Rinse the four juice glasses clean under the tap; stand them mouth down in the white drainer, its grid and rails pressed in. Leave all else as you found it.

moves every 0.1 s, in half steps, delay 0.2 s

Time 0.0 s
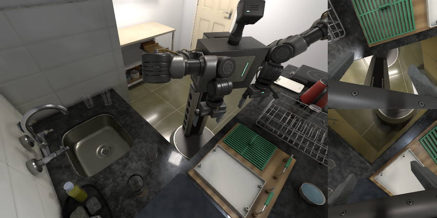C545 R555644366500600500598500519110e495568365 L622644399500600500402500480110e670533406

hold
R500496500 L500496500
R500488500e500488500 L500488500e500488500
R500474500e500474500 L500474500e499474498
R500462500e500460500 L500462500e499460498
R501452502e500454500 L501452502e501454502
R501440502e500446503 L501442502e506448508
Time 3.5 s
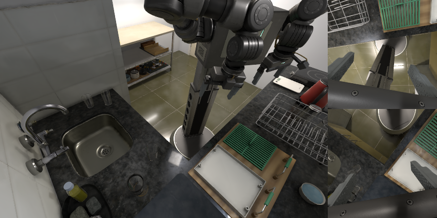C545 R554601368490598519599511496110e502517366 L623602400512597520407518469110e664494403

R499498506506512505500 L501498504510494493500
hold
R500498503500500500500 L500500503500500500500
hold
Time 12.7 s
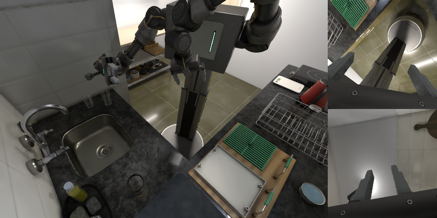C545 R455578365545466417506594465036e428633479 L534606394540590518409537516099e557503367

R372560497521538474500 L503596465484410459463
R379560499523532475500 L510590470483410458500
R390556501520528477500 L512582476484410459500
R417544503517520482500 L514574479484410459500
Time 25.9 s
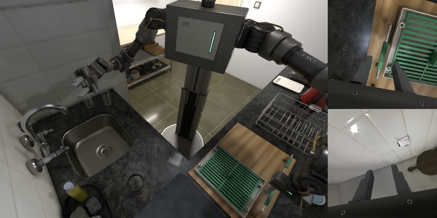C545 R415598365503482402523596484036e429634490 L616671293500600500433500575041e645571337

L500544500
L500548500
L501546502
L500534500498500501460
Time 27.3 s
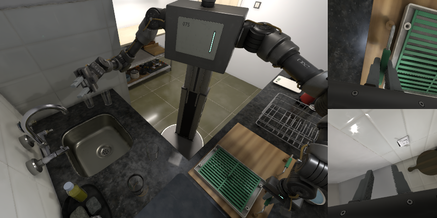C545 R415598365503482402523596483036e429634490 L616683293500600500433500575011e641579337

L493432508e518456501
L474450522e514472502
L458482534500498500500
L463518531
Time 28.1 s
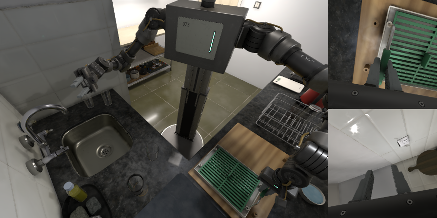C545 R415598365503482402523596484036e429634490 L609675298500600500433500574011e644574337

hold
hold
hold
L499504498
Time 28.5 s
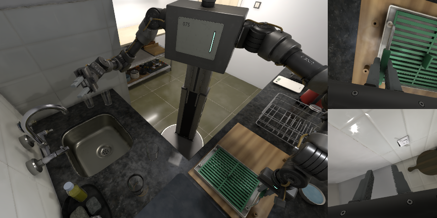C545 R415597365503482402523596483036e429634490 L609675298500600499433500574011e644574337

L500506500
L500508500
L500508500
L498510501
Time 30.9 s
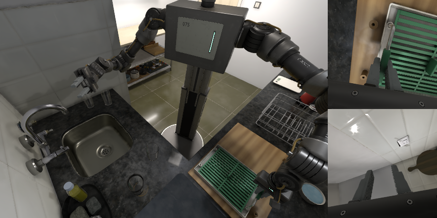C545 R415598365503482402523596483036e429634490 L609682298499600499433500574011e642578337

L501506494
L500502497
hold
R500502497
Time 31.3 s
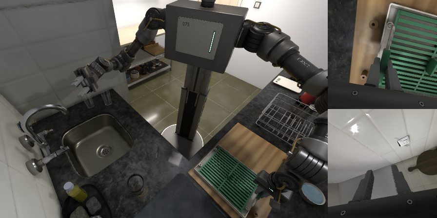C545 R415597366503482402523596483036e429634490 L609682298499600499433500574011e642578337

hold
L500500500
hold
hold
hold
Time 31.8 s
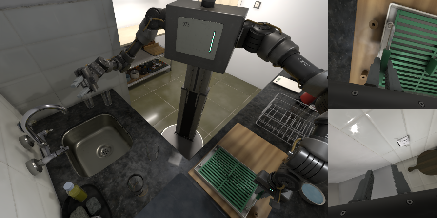C545 R415598365503482402523596483036e429634490 L609682298499600499433500574011e642578337

hold
L500500500500500500529
hold
hold
L500500500
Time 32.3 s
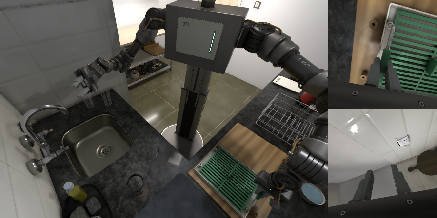C545 R415598365503482402523596483036e429634490 L609682298499600499433500574023e642578337

hold
hold
L500494500
L500480497
L512460503
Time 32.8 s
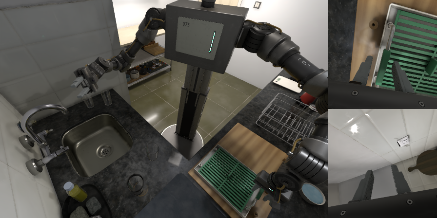C545 R415598365503482402523596483036e429634490 L609682298499600499433500574040e642578337

L533444517
L562446538
L589470558
L606492570
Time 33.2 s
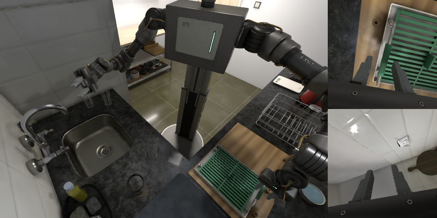C545 R415598365503482402523596484036e429634490 L613674300500600499433500574040e651572340

L613500575
L611500573
L610500575
L607500574
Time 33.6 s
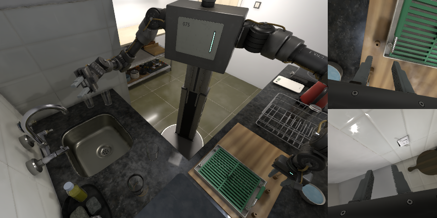C545 R415598365504482402523596483036e429634490 L631671311500600499433500574040e666571350

L604498574
L586498560
L562500545
L532500526
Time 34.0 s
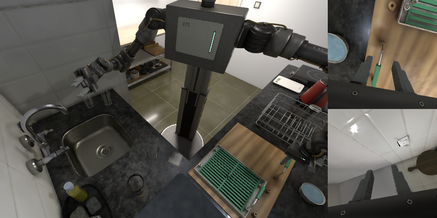C545 R415598365504482402523596483036e429634490 L654671327500600499433500574040e685567371

L513500510
hold
hold
hold
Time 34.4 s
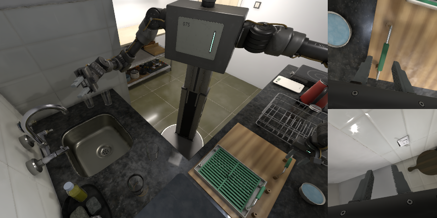C545 R415598365503482402523596483036e429634490 L661671332499600499433500574040e687566375

L501512502
L500524503502502499500
L498538501
L498544501
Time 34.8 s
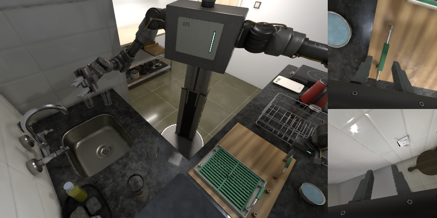C545 R415598365503482402523596483036e429634490 L661673332500600499433500574040e687566373

L501542502
L501532502500502500460
L501518502
L498508501
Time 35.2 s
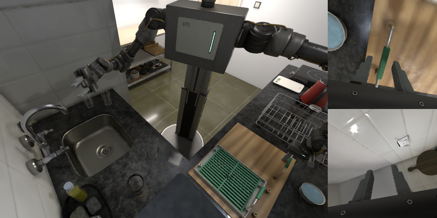C545 R415598365503482402523596484036e429634490 L661681332500600500434500575040e684569370

hold
hold
L500500500
hold
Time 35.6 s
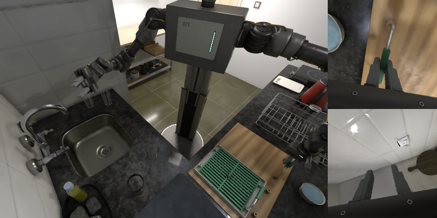C545 R415598365503482402523596483036e429634490 L661682333500600500434500575011e684569369

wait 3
L500484500
L500464500
L494442499
L481430502
L439440506500500500500
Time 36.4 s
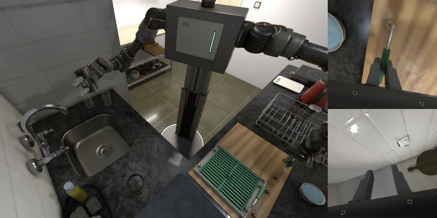C545 R415598365503482402523596484036e429634490 L661680333500600500434500575011e685568371

L397458513502498499500
L367474514e459506440
L361480513e446506426
L360482514500500500500e431502417
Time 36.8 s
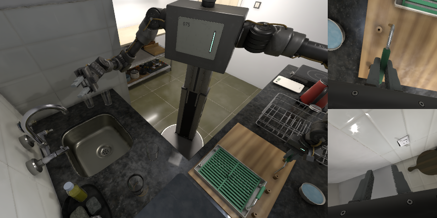C545 R415597365503482402523596483036e429634490 L647668334501600500433500575011e683567368

L363482519e420506415
L362484520
L359488520500498500500
L361494518
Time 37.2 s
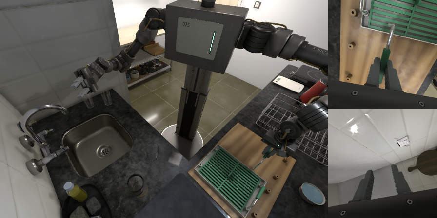C545 R415598365503482402523596483036e429634490 L619664337501600500433501575011e668568351

L361498518e368508422
L360506521e353498429
L363516522e352504442
L374534523501500502500e364522460
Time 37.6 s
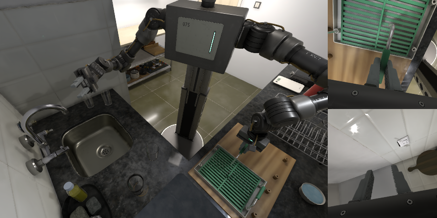C545 R415598365503482402523596484036e429634490 L592663341501600500433501574011e642569336

L390548524
L429552516500500503500
L465546507
L493528500
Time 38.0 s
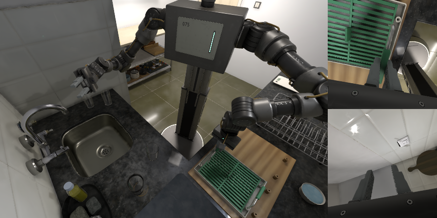C545 R415598365503482402523596483036e429634490 L568670346501600501433500574011e618576330

hold
hold
hold
hold
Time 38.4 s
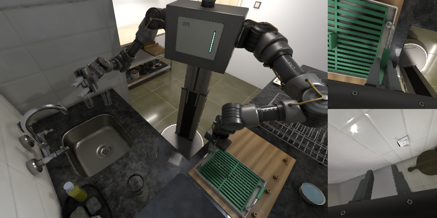C545 R415598365503482402523596484036e429634490 L566675346500600500433500574011e617578330

L500502500
L500504500
L500506500
L500508500
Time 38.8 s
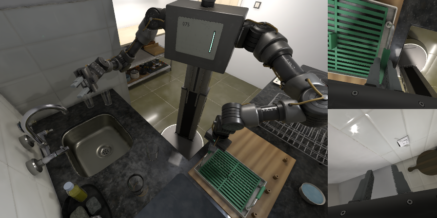C545 R415598365503482402523596483036e429634490 L565675346500600500433500574011e617578330

L500510500
L500510500
L500510500
L500512500
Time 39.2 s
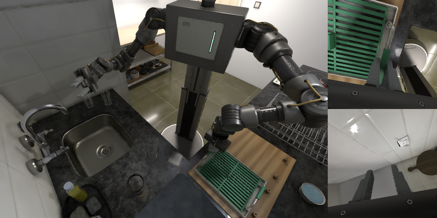C545 R415598365503482402523596483036e429634490 L565677346500600500433500574011e617580331

L500512500
L500512500
L500512500
L501512502
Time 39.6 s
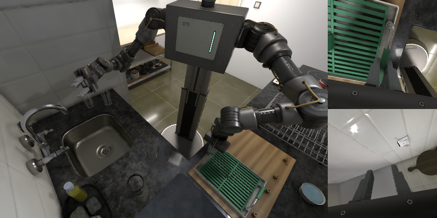C545 R415598365503482402523596483036e429634490 L565679346500600500433500574011e616581331

L501510502
L500512500
L500516500
L500520500
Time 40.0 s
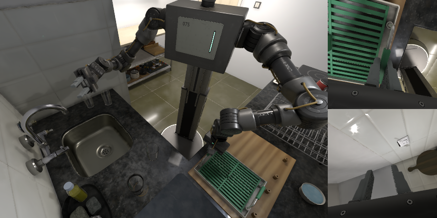C545 R415598365503482402523596483036e429634490 L565681346500600500433500574011e616583331

L500526500
L500530500
L501534502
L499502496
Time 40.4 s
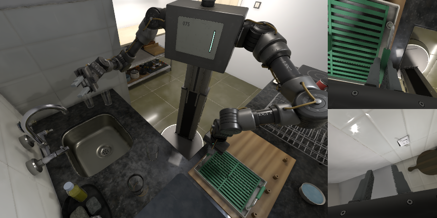C545 R415597366504482402523596483036e429634490 L565681346500600500433501574011e616583331

L499502498
L499502498
hold
hold
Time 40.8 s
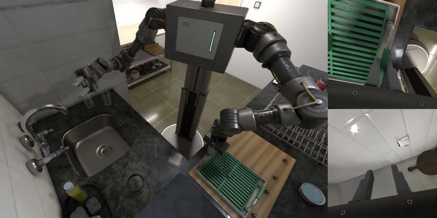C545 R415598365503482402523596484036e429634490 L565681346500600500433500574011e617583331

hold
L500502500502500499529
hold
L500502503
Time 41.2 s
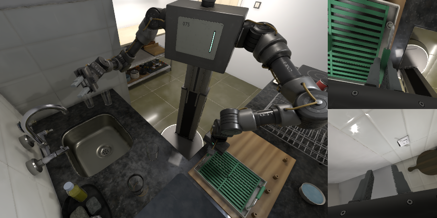C545 R415597365503482402523596483036e429634490 L565681346500600500433500574011e617583331

hold
hold
hold
hold
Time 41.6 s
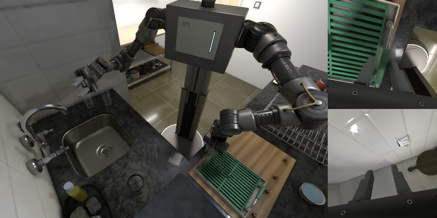C545 R415598365503482402523596483036e429634490 L565682346500600500433500574039e616583331

R500512497501504494500 L502486499
R498528491502508486500 L502466499
R497556480504518472500 L500458500
R494584469503528458500 L500464500
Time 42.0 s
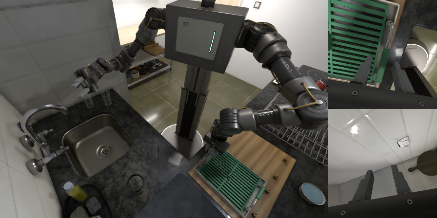C545 R415599365502483402525595483036e430634490 L565680346501600501433500574040e616583331

R490610460502536446500 L500480500
R485622454499540440500
R478626451495542438500
R472622451489542440500
